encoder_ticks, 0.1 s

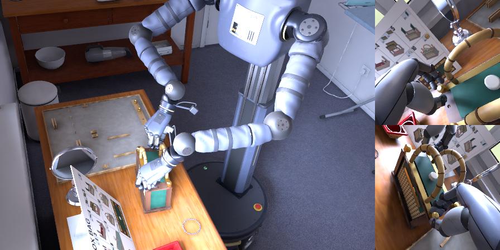R joints 49 29 -88 102 15 -69 77, 486 -48 146, 0 -1 -100, 99 15 0, 8, tips 14 35 124, 24 57 125, 5 58 125, -10 43 56, -22 42 51. L joints 45 18 -56 65 41 -48 9, 644 74 147, -1 0 -100, -87 49 0, 20, tips 16 -30 124, 26 -67 126, 6 -62 123, -10 -41 59, -21 -39 53. Torso joints 899. Base. Camera 1247 684 1202, -58 -46 -67, -68 73 9
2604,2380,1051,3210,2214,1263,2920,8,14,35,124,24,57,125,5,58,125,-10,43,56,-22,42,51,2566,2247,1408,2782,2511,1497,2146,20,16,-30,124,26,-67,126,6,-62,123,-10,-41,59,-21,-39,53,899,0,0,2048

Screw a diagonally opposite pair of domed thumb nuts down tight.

2606,2379,1052,3209,2217,1263,2918,0,17,60,114,21,45,120,6,48,120,-10,43,56,-21,42,51,2524,2207,1444,2825,2260,1397,2473,23,15,-29,125,24,-66,126,7,-70,126,-10,-41,64,-21,-39,56,899,0,0,2048
